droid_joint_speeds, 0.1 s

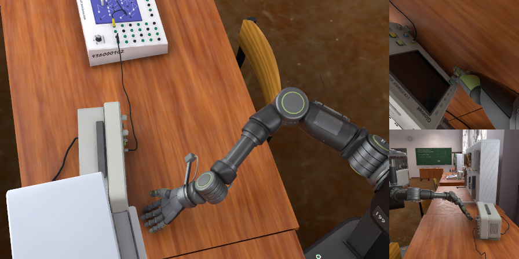R joints 127 66 41 89 52 48 68, 618 -438 88, 87 -49 1, -4 -8 -100, 22, tips 58 91 71, 28 128 91, 5 130 101, -18 128 93, -43 108 82. Torso joints 583. Camera 975 199 1575, -35 -42 -84, -81 59 4

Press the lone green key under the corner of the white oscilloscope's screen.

[0.01, 0.01, 0.00, 0.01, -0.01, 0.01, 0.00, 0.90, -0.018, -0.060, 0.071, 0.012, -0.086, 0.071, 0.001, -0.353, 0.103, 0.012, -0.169, 0.107, 0.002, -0.036, 0.028, 0.000]
